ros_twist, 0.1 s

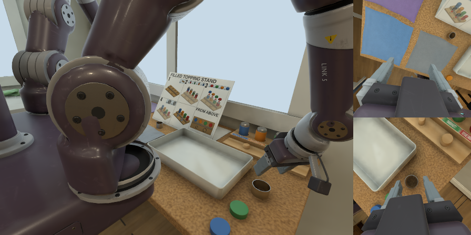R 428 -315 92, 30 40 -87, 79 -61 -1, 58. L 361 432 246, 8 2 -100, 18 -98 0, 94. Base. Camera -31 -401 393, 67 65 -37, 70 -71 2

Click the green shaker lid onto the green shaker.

right_twist: {linear: {x: -0.126, y: 0.009, z: -0.019}, angular: {x: 0.00, y: -0.02, z: 0.57}}
right_gripper: {position: 0.058}
left_twist: {linear: {x: 0.000, y: 0.000, z: 0.000}, angular: {x: 0.00, y: 0.00, z: 0.00}}
left_gripper: {position: 0.094}
cmd_vel: {linear: {x: 0.000, y: 0.000}, angular: {z: 0.00}}
